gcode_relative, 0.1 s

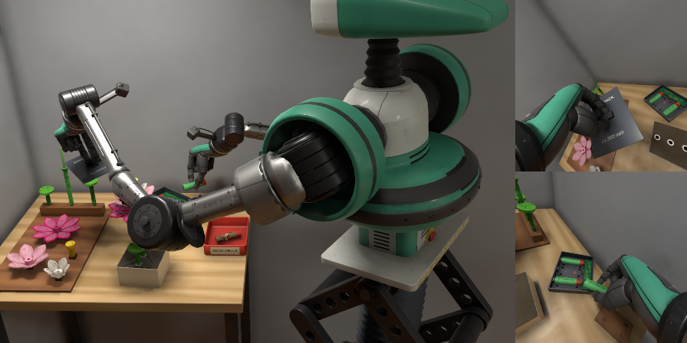R 589 -57 77, 12 29 -95, 93 -37 0, 5, tips 15 32 124, 16 60 125, 7 45 63, -10 42 56, -22 42 51. L 657 203 240, 1 -18 -98, -97 22 -5, 10, tips 15 -32 125, 24 -56 126, 6 -57 125, -10 -43 57, -22 -41 52. Base. Camera -361 885 800, 54 -70 -46, -80 -61 -2

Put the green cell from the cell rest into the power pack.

T1 G91 G1 X14.2 Y13.2 Z-3.0 A-0.1 B0.2 C3.9 S0.0
T2 G91 G1 X0.0 Y0.0 Z0.0 A0.0 B0.0 C0.0 S0.0
